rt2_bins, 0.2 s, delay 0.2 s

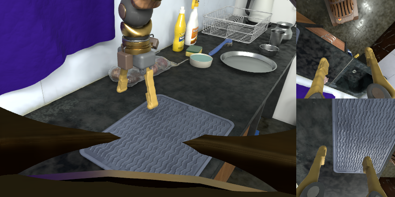R 303 -619 98, -2 3 -100, -52 86 4, 100. L 429 -43 285, 0 0 -100, 0 100 0, 100. Camera 423 -61 435, -22 -83 -52, -97 23 4

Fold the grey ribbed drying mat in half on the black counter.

0 128 128 117 129 127 136 0 128 128 128 128 128 128 0
